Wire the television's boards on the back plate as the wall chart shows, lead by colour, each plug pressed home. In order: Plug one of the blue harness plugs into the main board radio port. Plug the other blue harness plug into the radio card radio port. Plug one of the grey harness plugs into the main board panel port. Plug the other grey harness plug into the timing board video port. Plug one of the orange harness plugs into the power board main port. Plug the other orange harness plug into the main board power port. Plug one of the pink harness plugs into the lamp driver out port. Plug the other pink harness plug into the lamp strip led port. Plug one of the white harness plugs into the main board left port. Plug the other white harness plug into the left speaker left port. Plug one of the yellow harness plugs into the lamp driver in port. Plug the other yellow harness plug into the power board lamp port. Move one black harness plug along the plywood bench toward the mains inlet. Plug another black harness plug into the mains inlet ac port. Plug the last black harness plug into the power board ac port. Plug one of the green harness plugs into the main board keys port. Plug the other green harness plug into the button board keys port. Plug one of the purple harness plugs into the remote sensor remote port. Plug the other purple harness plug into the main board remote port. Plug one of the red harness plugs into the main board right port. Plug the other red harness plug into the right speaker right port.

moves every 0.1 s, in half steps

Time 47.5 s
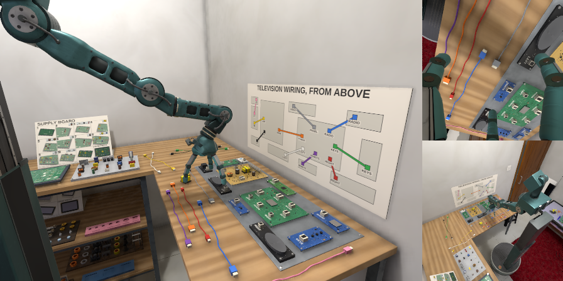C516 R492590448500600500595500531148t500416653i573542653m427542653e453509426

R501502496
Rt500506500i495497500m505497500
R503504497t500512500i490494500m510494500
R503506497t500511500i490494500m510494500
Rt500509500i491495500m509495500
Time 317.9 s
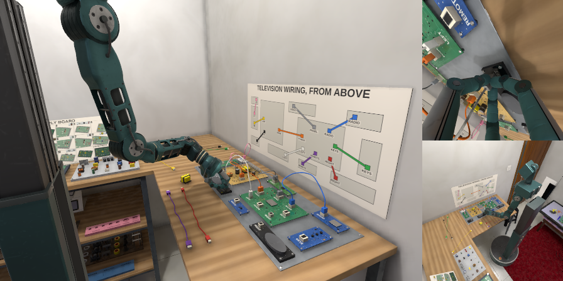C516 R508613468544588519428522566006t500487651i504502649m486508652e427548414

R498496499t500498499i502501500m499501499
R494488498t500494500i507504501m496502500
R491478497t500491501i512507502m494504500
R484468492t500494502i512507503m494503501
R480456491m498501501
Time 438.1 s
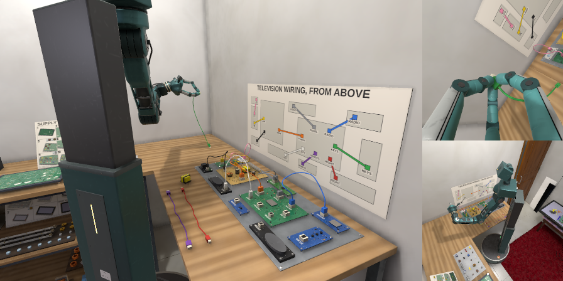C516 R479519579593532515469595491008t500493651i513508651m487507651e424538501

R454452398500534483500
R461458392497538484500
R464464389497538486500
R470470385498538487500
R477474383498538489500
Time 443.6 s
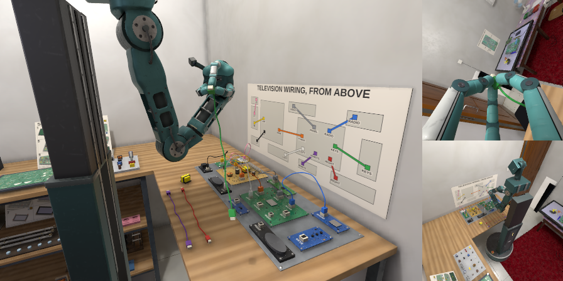C516 R501505392480517404498598517008t500493651i513508651m487507651e459552424

B519500451
R495500502 B513500466
B507500482
hold
hold
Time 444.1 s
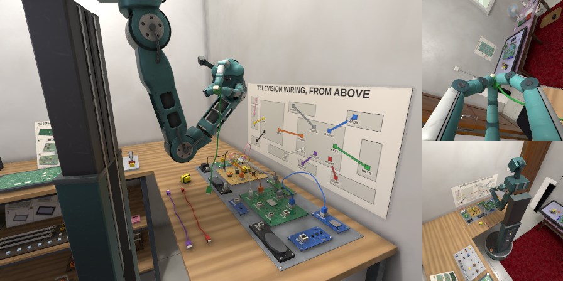C516 R504505387472517406500598518008t500493651i513508651m487507651e466552422

R493502502
hold
hold
hold
hold
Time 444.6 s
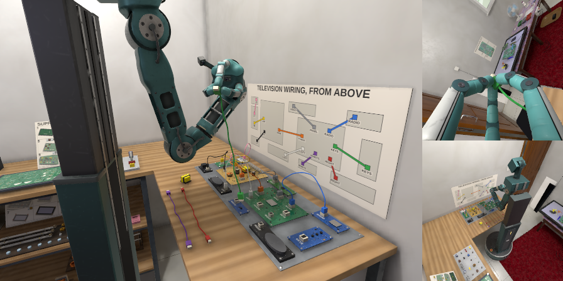C516 R504505387472517405500598518008t500493651i513508651m487507651e466552422

hold
R494500498 B500500500
hold
R495502496
R488510491503504499500
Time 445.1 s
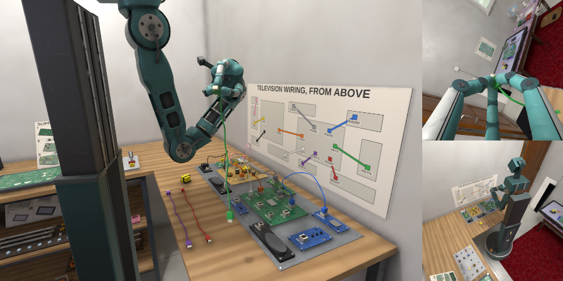C516 R504505387472517406500598518008t500493651i513508651m487507651e466552421

R481520482505508498500
R477530464510508497500
R476540444515508495500
R472552426520508492500
R471564417522508491500
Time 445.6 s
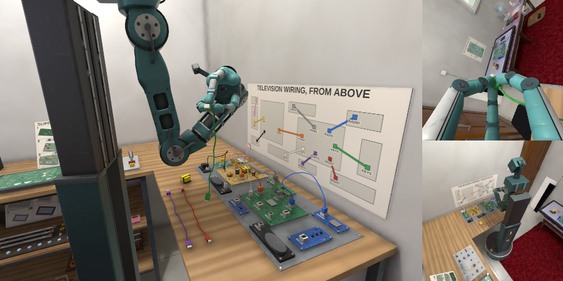C516 R498515374466529411506595529008t500493651i513508651m487507651e462553417

R475574418525506490500
R480578427528502487500
R491580443529498485500
R504584459528492482500
R520592475530488481500
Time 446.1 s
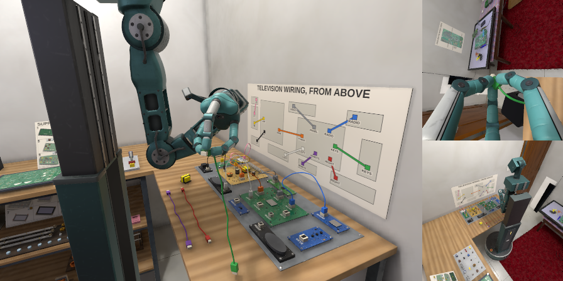C516 R497536359471554421516584551008t500493651i513508651m487507651e454554414

R531600486535486481500
R540602500538486482500
R546604513542484485500
R552598527545482489500
R555592537550482491500
